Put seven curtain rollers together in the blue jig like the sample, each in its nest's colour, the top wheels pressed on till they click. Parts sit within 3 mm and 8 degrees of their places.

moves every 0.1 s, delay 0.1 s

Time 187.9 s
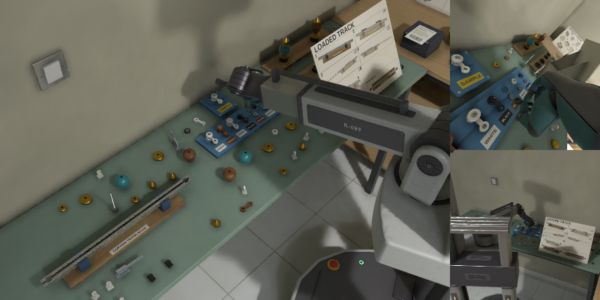C548 R524777553500600500557500582000t518538604i519555603m507534578r492529571l483531564e529722510

R523503539501511500500
R523505539500511499500
R522508537500511499500
R519512533501509500500
R516515527501507500500
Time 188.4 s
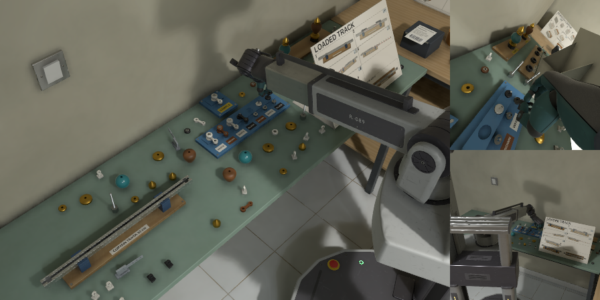C548 R537780574500600500573500568000t518538604i519555603m507534578r492529571l483531564e534724532

R510516516500505499500
R504515507
R500509502501501500500
hold
hold
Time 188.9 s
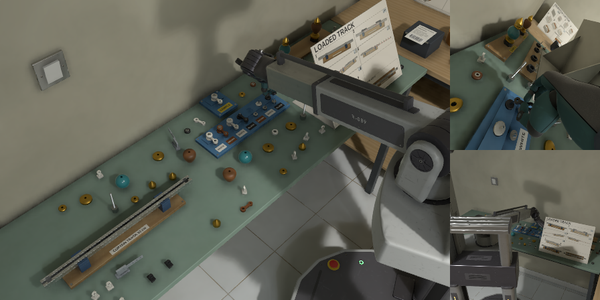C548 R541786580500600500577500564000t518538604i519555603m507534578r492529571l483531564e536731540

hold
hold
hold
R499500499
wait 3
R499504501
R498508502499500499500t499501499i501497498
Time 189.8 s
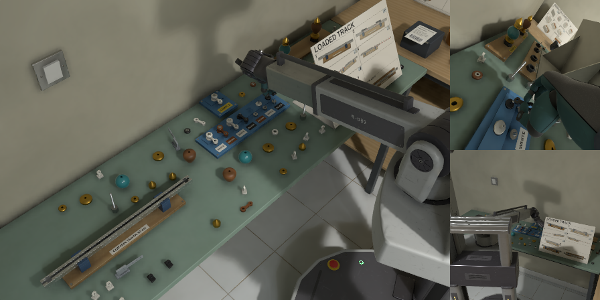C548 R541786580500600500577500563000t518538604i519555603m507534578r492529571l483531564e536731540

R498507502
R499504501
R500504500
R500505500
R500506500
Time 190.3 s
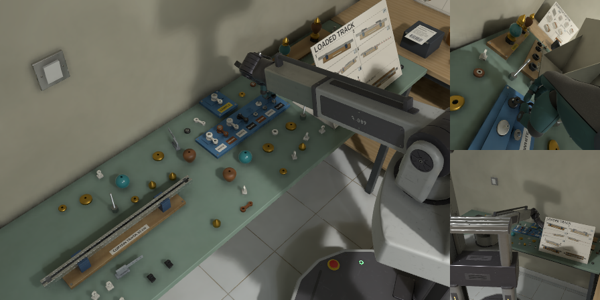C548 R540789580501600500577500563000t517538604i520554602m507534578r492529571l483531564e536733541

R500506500
R500506500
R500506501
R500506501
R499505500
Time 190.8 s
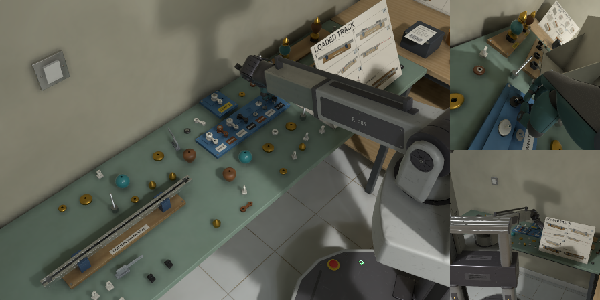C548 R541792580501600500577500563000t518538604i520555602m507534578r492529571l483531564e536736541

hold
Rt500502499i500498501
hold
hold
R498499500
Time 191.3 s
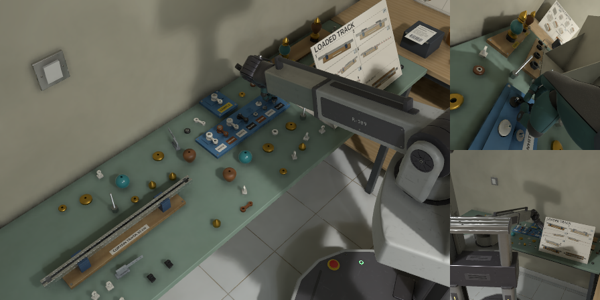C548 R541792580501600500577500563000t518538604i520555602m507534578r492529571l483531564e536736541

R498494500
R498491500
R499490500i500497498
R499491500
R500493500
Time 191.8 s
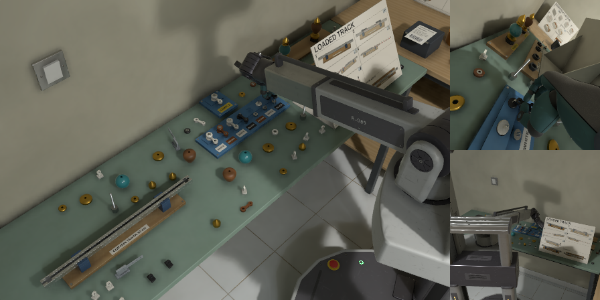C548 R540789580501600500577500563000t518538604i520555603m507534578r492529571l483531564e536733541

hold
R499499501
hold
hold
R499503501500497500500
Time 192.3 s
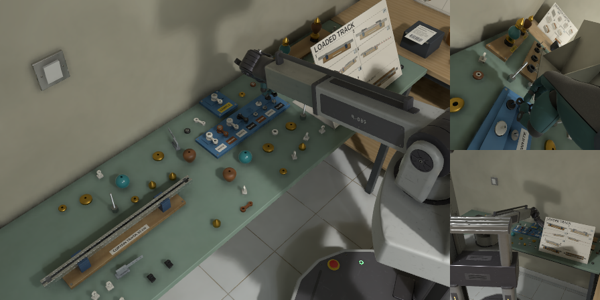C548 R540787580501600500577500563000t518538604i519554603m507534578r492529571l483531564e536731541

R498506502500495500500
R498506501500496500500
R499505501
R499504500
R500505500
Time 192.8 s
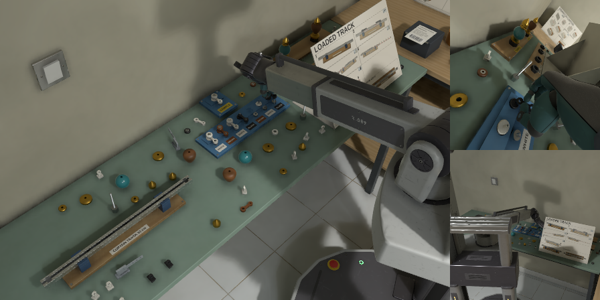C548 R540789581501600500574500568000t518538604i520554603m507534578r492529571l483531564e536733541

R500506500
R500506501
R500506501
R500506500
R500504500
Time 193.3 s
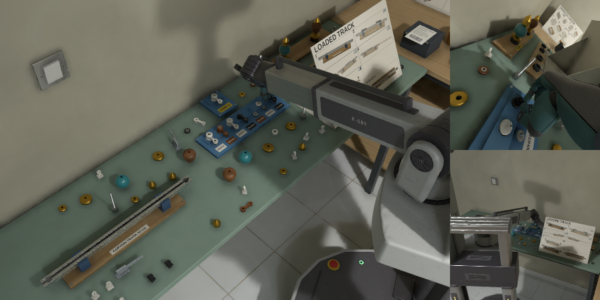C548 R540792581501600500574500567000t518538604i520554603m507534578r492529571l483531564e536736541

hold
R499501500
hold
Ri500498499
Rt500501500i500499500r500500499
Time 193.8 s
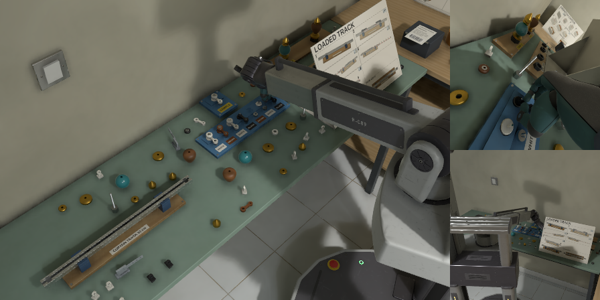C548 R540793581501600500574500567000t518538604i519555603m507534578r492529571l483531564e536736541

Rt500499500i500501500r500501500
Rr499500500
Rt500498500r500499500
Ri500502501r500499500
Rt500497500i499504501
Rt500495500i499508502m500501503r500501501l500500502
Rt500497500i499506501r500501503l500500503
Rt500499500m500501503r499502504l500500504
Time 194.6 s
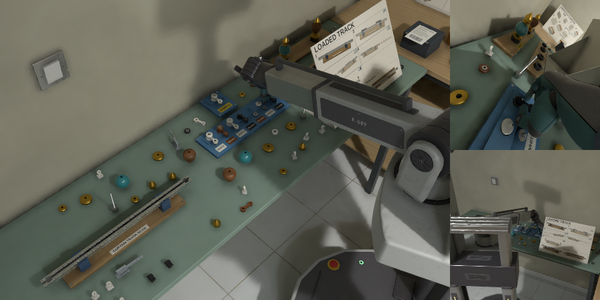C548 R540793581501600500574500567000t518533604i519561605m507534579r492529573l483531565e536736541

R500498500m500501503r499501503
R500491500m499501503r499501502l500501503
R499483500m499501503r500501502
R499472501m500501503l500501502
R499462501l500501502
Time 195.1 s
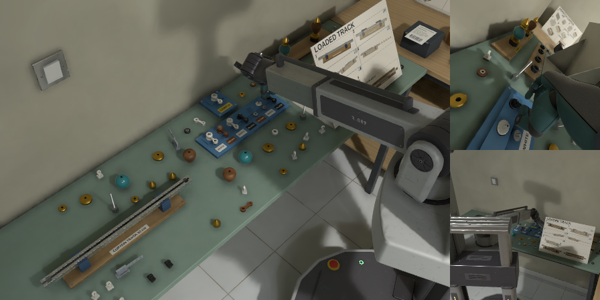C548 R540788581501600500574500568002t518533604i518563605m506536584r491531578l482531569e536733540

R500453500m500501502
R500449500
R499446500
R499446501m500500501
R504447502500499500500
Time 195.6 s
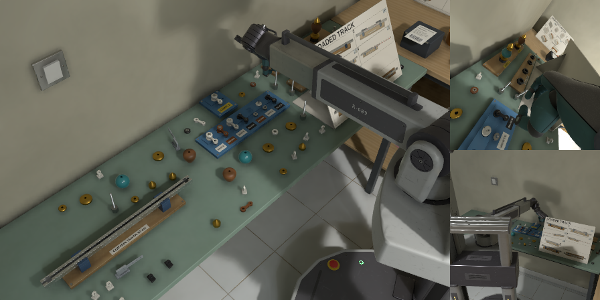C548 R540760581501600500574500568002t518533604i518563605m506537586r492532578l482532570e537711540

R510449504500498500500t500499500
R523457508500495500500
R535464512500492500500t500499500i500501500
R543473515500490500500
R547480516500489500500t500498500i500502500
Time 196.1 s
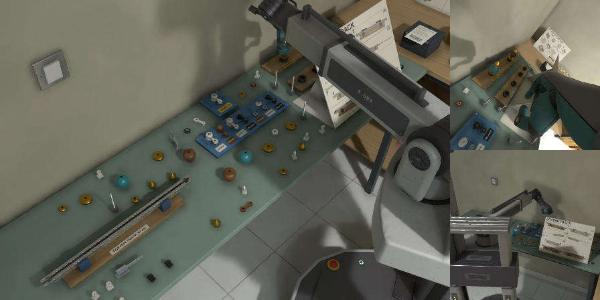C548 R552736585500600500567500574003t518532604i518564605m506536587r492532578l482532570e547689541

R550486516500488500500
R549489516500488500500
R550492517500488499500
R550494517501489499500t499498500i499502500
R550496517501488500500
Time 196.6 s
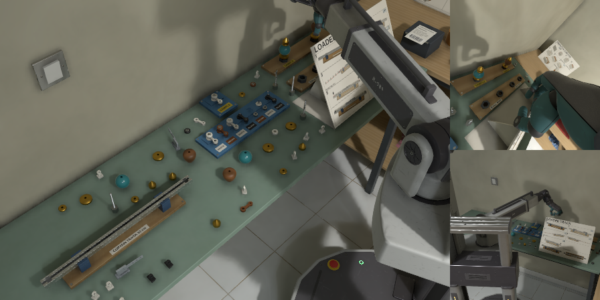C548 R580729594500600499548501588006t518530604i518565605m506536587r492532578l482532570e576682545

R551497518500487500500t500498500
R550498519500487500500i500501500
R549500518500488500500t500498500i500502500
R550501518501487500500
R550503519501486500500
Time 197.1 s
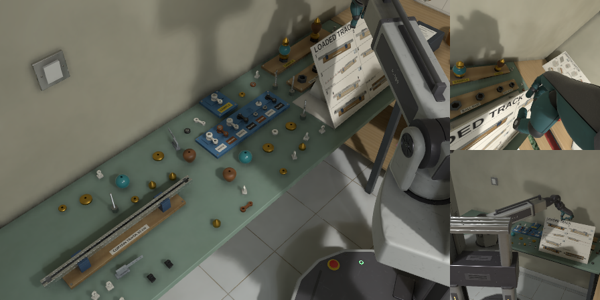C548 R609728604500600499526501597010t517527604i518568605m506536587r492532578l482532570e605681551

R550505520500486500500t500499500i500501500
R548507520500487499500t500498500i499502500
R547510519501486499500
R547513519501486500500
R546517520500486500500i500501500
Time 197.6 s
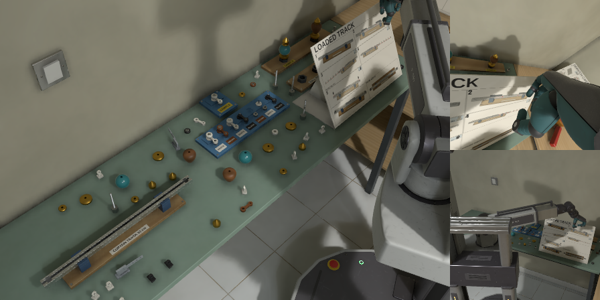C548 R637732615500600500499500600014t517525604i517570605m506536587r492532578l482532570e634684561

R545521520500486500500
R542527518500487500500
R539531517500487500500
R534536516500488499500
R530540514501490499500
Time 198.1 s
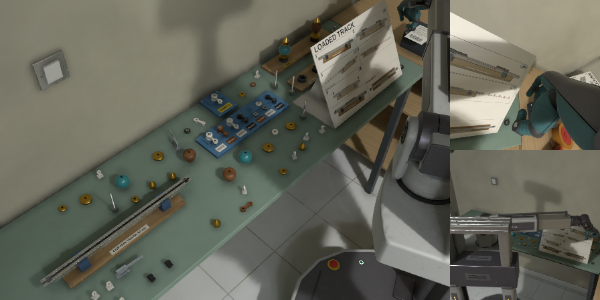C548 R661747625500600499474500596014t517525604i517571605m506536587r492532578l482532570e661695575

R525544511501492500500
R520547509500493500500
R515549507500495500500
R510550504500497500500
R506546502500498499500
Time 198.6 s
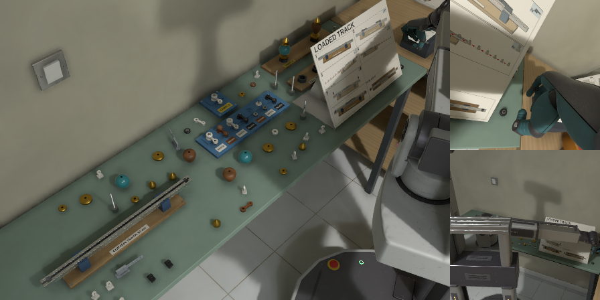C548 R673773631499600500461500592014t517525604i517571605m506536587r492532578l482532570e677717584

R502539501
R500528500501499500500
R499519499
R499510499
hold
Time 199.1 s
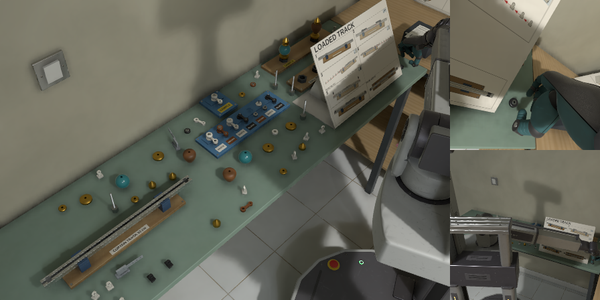C548 R675790632499600500459500591014t517525604i517571605m506536587r492532578l482532570e680734585

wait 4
R498498500
hold
hold
hold
R496503499
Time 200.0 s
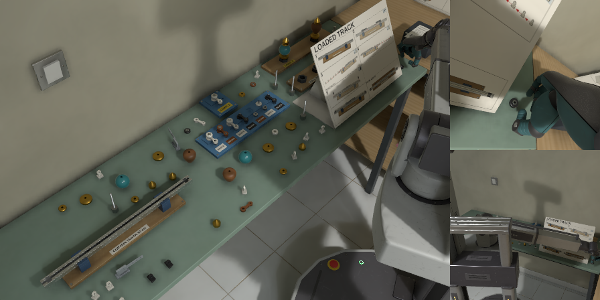C548 R674790632500600500459500591014t517525604i517571605m506536587r492532578l482532570e679735585

R492507499500500499500
R492513500
R494518500
R497516500
R499512499
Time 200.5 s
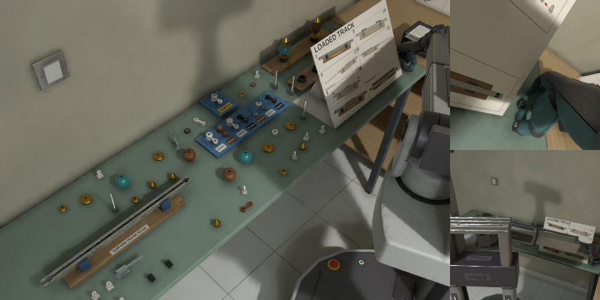C548 R672797632500600500459500591014t517525604i517571605m506536587r492532578l482532570e677740585

R499506499
R499503499
Rt500503500i500498501
Rt500505500i500497501
hold
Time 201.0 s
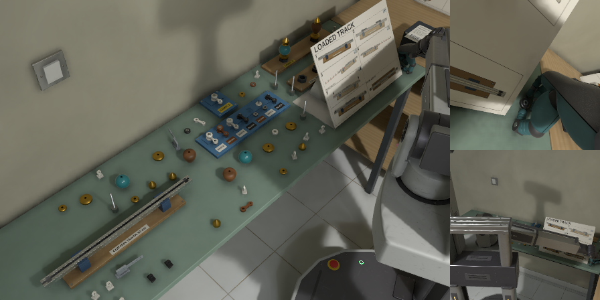C548 R672798632500600501459499591013t517526604i517570604m506536587r492532578l482532570e677742586

Ri500497501
R500503498499500499500t500502500i500497501
Ri500497501
Rt500502500i500497501
Rt500502500i500497501
Rt500502500i500497501
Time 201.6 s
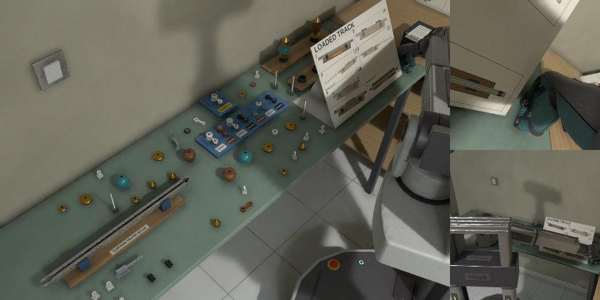C548 R672798632500600500459500591006t517531604i518567604m506536587r492532578l482532570e677742586

Rt500502500i500497501
Rt501498500i500501501
Rt501500499i500499500m500499497r500499497l501500498
Rm500498496r500499496l501499497
Rm500498496r500499496l501499496
Rm500498496r500499496
Rm500499496r500499496l501500498
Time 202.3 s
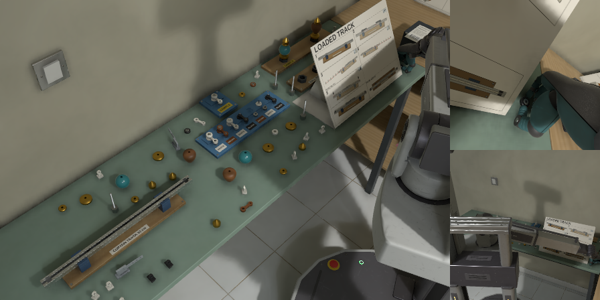C548 R672799632500600500459500591004t518532603i518566603m507535583r492531575l483531566e677742586

Rr500499496l501500498
R499500499m500500498
R499497499i500499501
R500494499l500500501
R500492500m500500501r500500499
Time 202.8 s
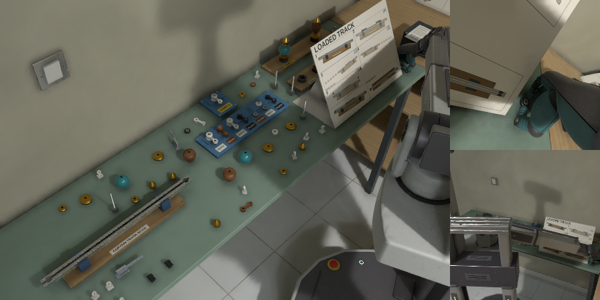C548 R672798632500600500459500591003t518532603i518566604m507534579r492530572l483531564e677742585

R499491500i500498500
R499490500r499500500l501501502
R499486499
R499480499t499501500
R499473500
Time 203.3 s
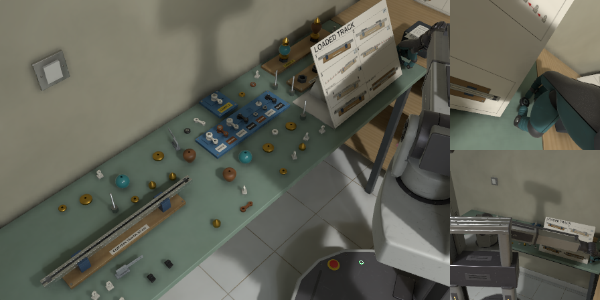C548 R672792632501600500459500591003t518531603i518565605m507534580r491530573l482531565e677737585

R498467500m500500501
R497462500t500502500
R497462500
R496462499
R494462499
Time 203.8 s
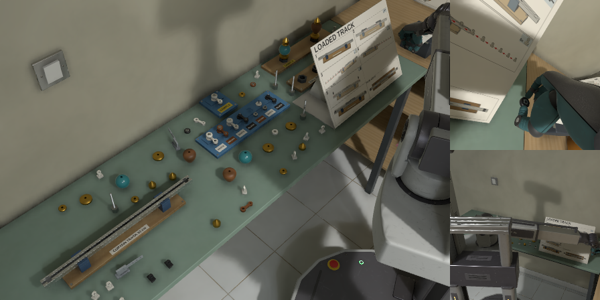C548 R671775632501600500459500591003t517532604i518565605m507534581r491530573l482531565e676722585

R492463500
R491463500
R489464499
R486464499
R483465499
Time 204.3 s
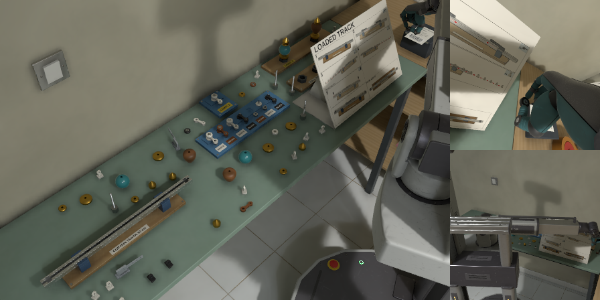C548 R667755632501600500459500591002t517532604i518565605m507534581r491530573l482531565e672704584

R481467499500501500500
R478469499
R474472498
R471474498
R468478498
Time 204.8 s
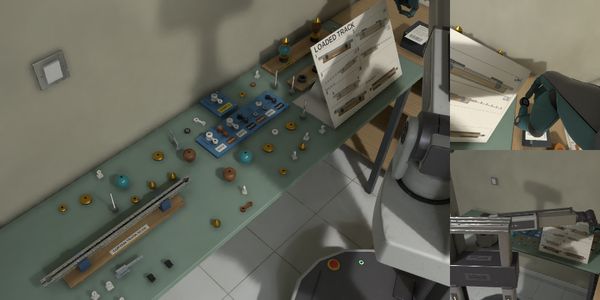C548 R655736631501600500460500592002t517532604i518565605m507534581r491530573l482531565e663689583

R466482497
R464486496
R463490496
R462494496
R461497496
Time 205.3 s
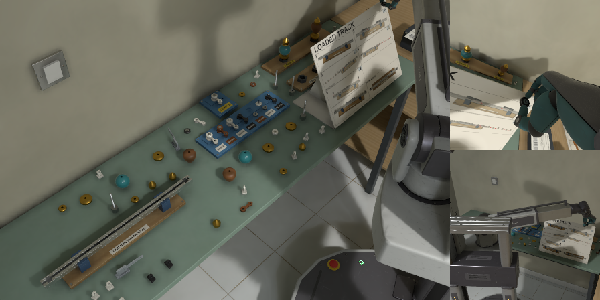C548 R638728630501600500460500592002t517532604i518565605m507534581r491530573l482531565e647681581

R461499495
R462500494
R462500493500501500500
R461500492
R462501492
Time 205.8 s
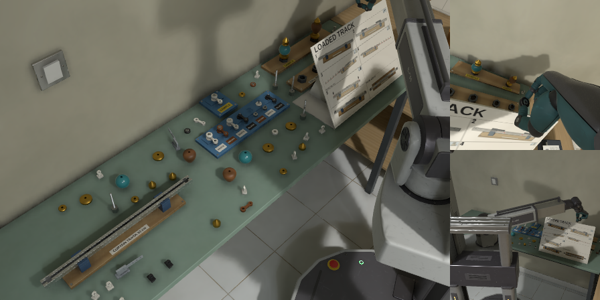C548 R615728626501600500461500592002t517532604i518565605m507534581r491530573l482531565e629681578

R462502491
R463503490
R463503489
R463504488
R463505486
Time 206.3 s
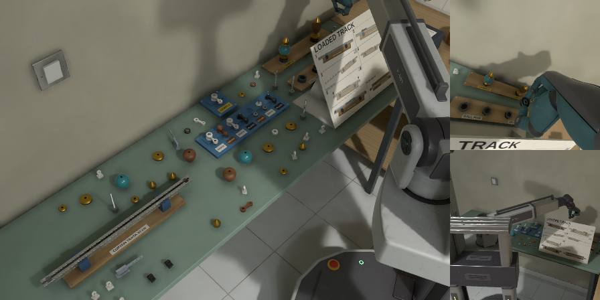C548 R595729621501600500461500592002t517532604i518565605m507534581r491530573l482531565e612682573

R465506485
R466507485
R466508484500501500500
R466509483
R467511482
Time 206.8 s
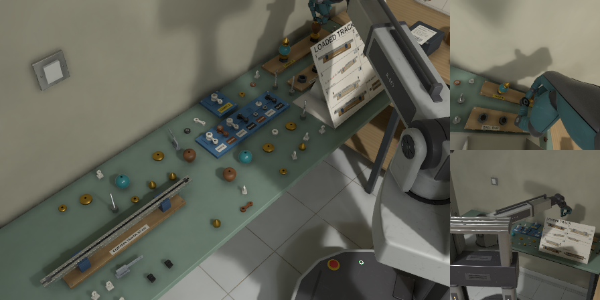C548 R576733613501600500462500592002t517532604i518565605m507534581r491530573l482531565e596685565

R469512481
R470513481
R471515480
R472517480500500500500
R474519480
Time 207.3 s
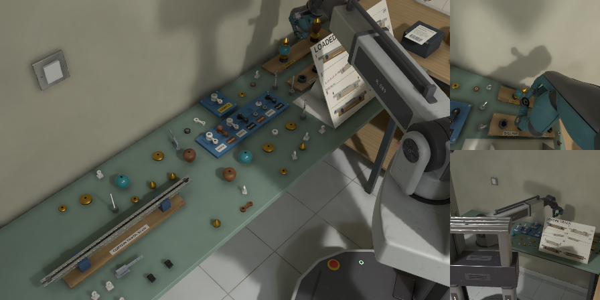C548 R559741602501600500462500592002t517532604i518565605m507534581r491530573l482531565e582691555

R475521480
R476523481
R478525482500501500500
R481527483
R482529484
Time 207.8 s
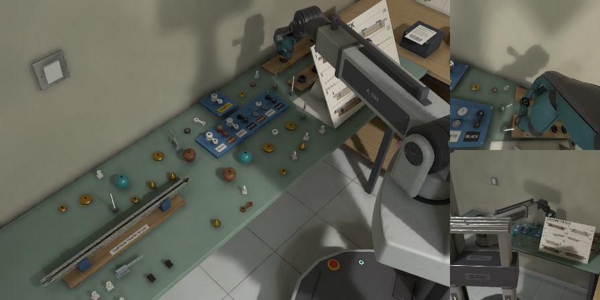C548 R547754591501600500463500593002t517532604i518565605m507534581r491530573l482531565e571701545

R484531486
R487533489
R489534491
R491535492
R493535494
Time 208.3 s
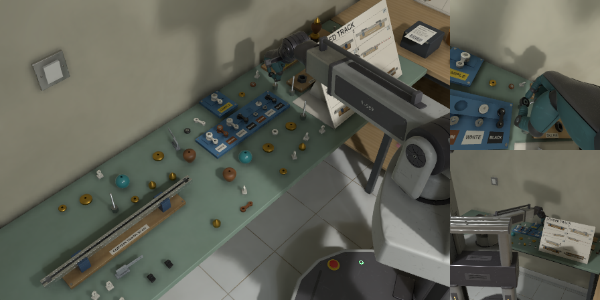C548 R540772585501600500463500593002t517532604i518565605m507534581r491530573l482531565e565716539

R496535496
R498531498
R499524499
R499515500
R499506500
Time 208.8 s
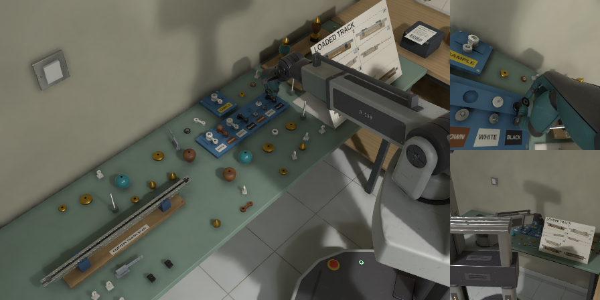C548 R538788583501600500463500593002t517532604i518565605m507534581r491530573l482531565e563730538

hold
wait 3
R500501501
hold
hold
hold
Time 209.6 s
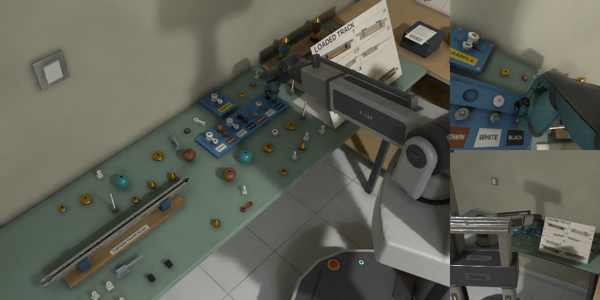C548 R538789583501600500463500593002t517532604i518565605m507534581r491530573l482531565e563732538

R500500501
R500499501
R500501501
R499503500
R499504500
R499504500
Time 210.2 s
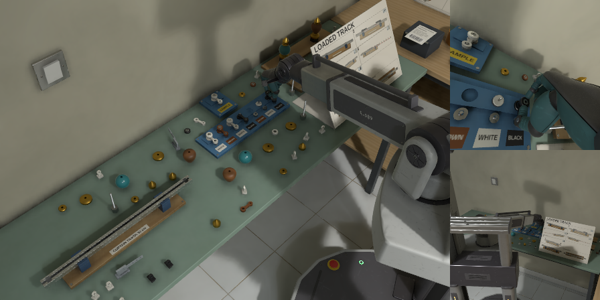C548 R538789584501600500463500593002t517532604i518565605m507534581r491530573l482531565e563732538

R500505500
R500505500
hold
R499501500
hold
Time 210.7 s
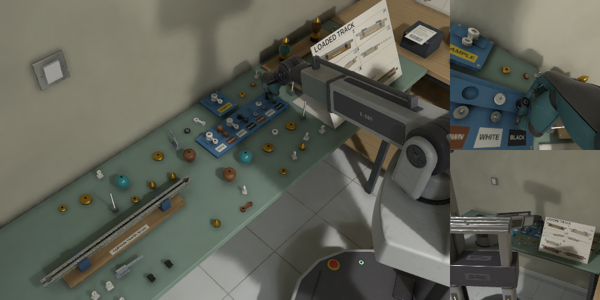C548 R538791584500600500463500593002t517532604i518565605m507534581r491530573l482531565e563734538

hold
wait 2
R499501500
hold
hold
Rt501501500r500500499l500500501
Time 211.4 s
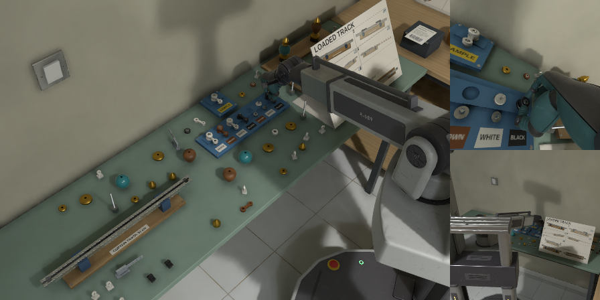C548 R538791584500600500463500593002t517532604i518565605m507534581r491530573l482531565e563734538

Rt500501500i500499500r500500499
Rt500499500i500501500r499500500l501500500
Rr499500500l501500500
Rt500499500i500501500r501500500
Rt500498500i500501500r501500500
Rt500496500i500503500
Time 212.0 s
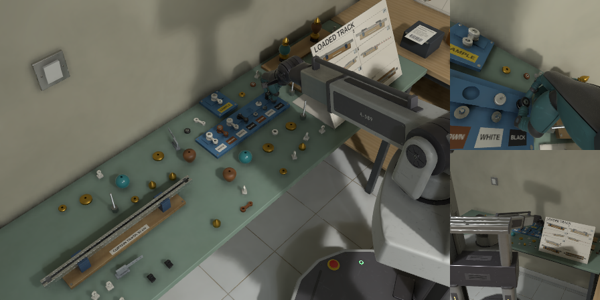C548 R538792584501600500463500593004t517531604i518566605m507534581r491530573l482531565e563734538

Rt500496500i500504500
Rt500497500i500502500m500501503r499501502l500501502
Rt500498500m500502504r499501503
Rm500502504r500501503l500501502
R499496501m500501503r500500502l500501502
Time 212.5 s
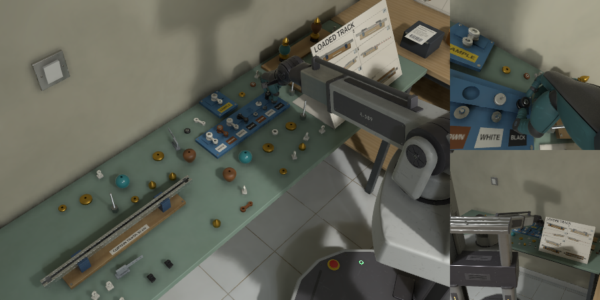C548 R538792584501600500463500593011t518526604i518570605m507535584r491531576l482532566e563734538

R499491501r500500502l500501502
R500493500l500500504
R500497500m500501501l500500503
hold
Rt500502500i500499500
